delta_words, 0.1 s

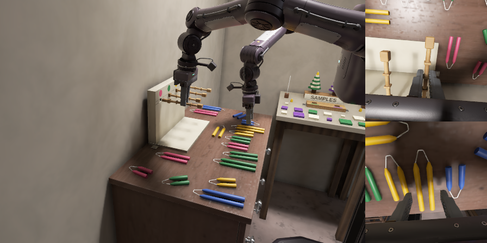R 317 447 1080, 12 99 -5, 37 0 93, 53. L 16 313 903, -5 100 2, -37 0 -93, 11. Base. Camera 501, 1 40 92, 100 -3 0

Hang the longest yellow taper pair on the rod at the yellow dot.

R right 2 down 26 near 3 tipright 1 L left 9 down 1 away 4 ccw 1 close 11 B500500500
